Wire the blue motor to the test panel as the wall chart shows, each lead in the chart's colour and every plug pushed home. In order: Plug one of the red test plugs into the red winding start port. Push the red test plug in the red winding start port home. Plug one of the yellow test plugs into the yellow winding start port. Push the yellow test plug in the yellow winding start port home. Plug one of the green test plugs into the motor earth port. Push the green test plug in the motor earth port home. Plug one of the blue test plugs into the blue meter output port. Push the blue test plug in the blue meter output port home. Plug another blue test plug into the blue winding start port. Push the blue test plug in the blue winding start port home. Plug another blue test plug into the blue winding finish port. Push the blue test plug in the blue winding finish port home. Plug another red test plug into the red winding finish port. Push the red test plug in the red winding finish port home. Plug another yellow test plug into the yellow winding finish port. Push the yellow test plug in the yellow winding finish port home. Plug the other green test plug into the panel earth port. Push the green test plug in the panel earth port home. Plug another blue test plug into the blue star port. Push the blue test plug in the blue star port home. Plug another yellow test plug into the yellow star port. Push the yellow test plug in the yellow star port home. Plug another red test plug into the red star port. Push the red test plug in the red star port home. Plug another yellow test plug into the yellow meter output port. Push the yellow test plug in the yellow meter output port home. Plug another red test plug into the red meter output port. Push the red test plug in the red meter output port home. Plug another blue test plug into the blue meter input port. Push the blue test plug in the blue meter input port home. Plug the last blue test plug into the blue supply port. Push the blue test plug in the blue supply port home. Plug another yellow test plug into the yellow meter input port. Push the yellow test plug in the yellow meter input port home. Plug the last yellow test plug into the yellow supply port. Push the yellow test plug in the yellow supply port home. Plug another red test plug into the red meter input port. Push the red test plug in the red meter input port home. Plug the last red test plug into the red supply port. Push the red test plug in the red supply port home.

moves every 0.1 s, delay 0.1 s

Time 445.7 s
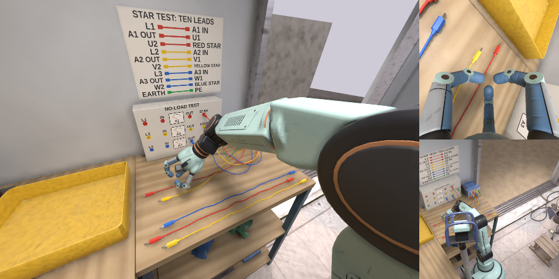C532 R468600338437578495453467582019t500482633i515509632m484508633e541521266 E476530

R494511487499487498500
R498505494499493499500
hold
hold
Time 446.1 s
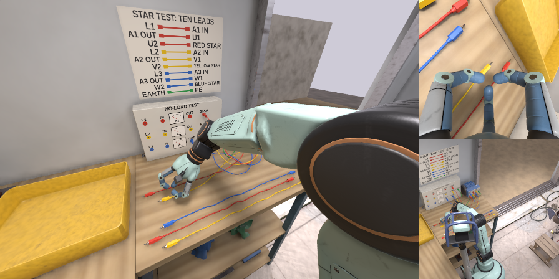C532 R466604332441579484439469572019t500482633i515509632m484508633e539522270 E476530

hold
R495505499500499500500
R490511497500497500500
R486516496500495500500
R485519496500494500500
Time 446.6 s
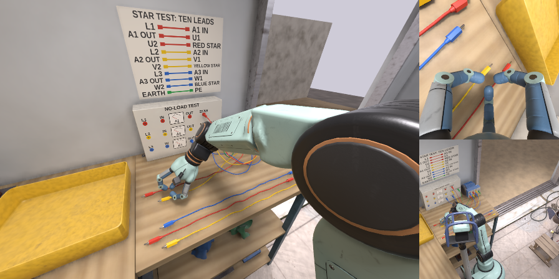C532 R464606332441579483437469571019t500482633i515509632m484508633e538523271 E476530

R489517497
R494515498
R498511499
R499507500
